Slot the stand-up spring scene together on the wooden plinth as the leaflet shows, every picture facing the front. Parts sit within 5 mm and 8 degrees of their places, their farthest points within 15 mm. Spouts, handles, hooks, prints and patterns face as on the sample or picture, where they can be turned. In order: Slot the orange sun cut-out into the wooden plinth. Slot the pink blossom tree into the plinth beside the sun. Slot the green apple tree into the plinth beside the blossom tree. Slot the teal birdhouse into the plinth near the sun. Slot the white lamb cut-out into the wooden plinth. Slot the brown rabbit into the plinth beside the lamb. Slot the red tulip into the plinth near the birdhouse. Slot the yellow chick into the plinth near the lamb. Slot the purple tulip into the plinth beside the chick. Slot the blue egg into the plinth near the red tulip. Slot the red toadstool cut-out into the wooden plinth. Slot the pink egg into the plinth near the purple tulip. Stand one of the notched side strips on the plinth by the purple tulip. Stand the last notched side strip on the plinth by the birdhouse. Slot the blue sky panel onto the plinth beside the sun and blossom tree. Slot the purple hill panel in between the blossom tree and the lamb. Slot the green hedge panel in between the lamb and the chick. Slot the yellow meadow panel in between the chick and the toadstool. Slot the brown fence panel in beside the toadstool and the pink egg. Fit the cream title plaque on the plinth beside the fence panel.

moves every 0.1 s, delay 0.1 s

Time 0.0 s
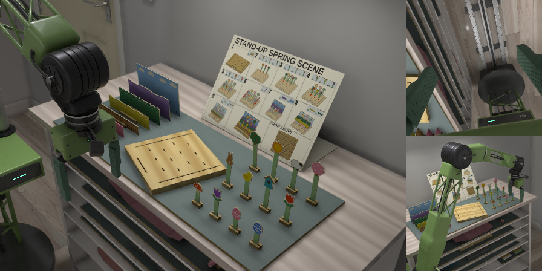C532 R445647437500600500427500432104e362543507

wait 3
R500501500e501496499
Re502494498
Re503492498
Re503491498
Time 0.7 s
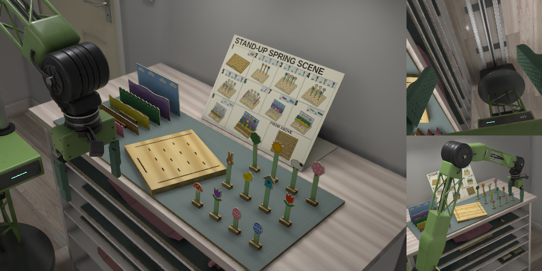C532 R445647437500600500427500432104e363541506

Re503490497
Re504489497
Re505487496
Re505485496
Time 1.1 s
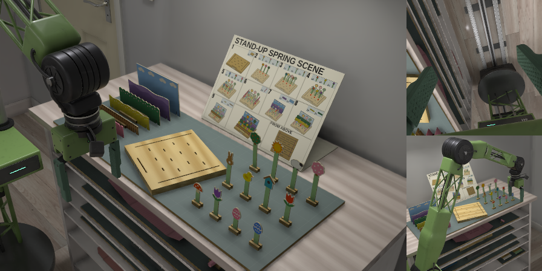C532 R445648437500600500427500432104e364537505

Re506485495
R500501500e506485495
Re507485495
Re507485495
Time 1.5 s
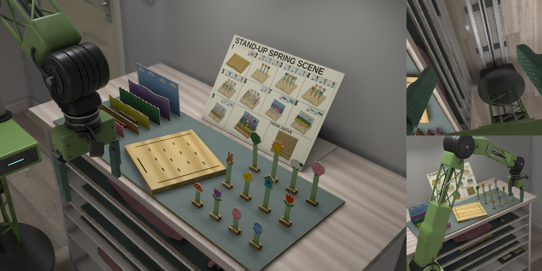C532 R445648437500600500427500432104e367529503

Re507485495
Re507485495
Re507485494
Re508485494
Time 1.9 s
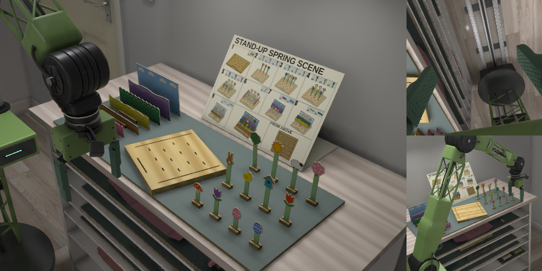C532 R445647437500600500427500432104e370523500

Re508485494
Re508485494
Re508485494
Re508485493
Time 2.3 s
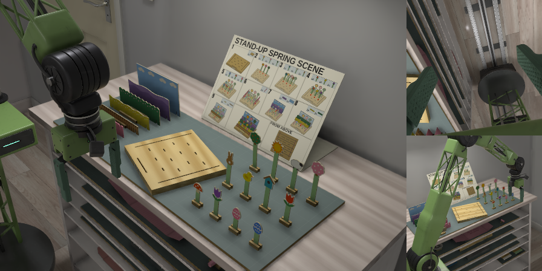C532 R445647437500600500427500432104e374516497

Re508486493
Re508486494
Re508486494
Re508487493
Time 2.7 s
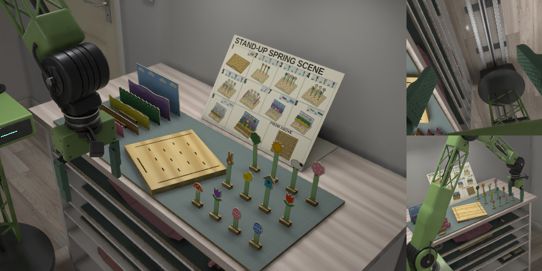C532 R445647437500600500427500432104e377510494

R500500500e507489494
Re505491496
Re504493497
R500499500
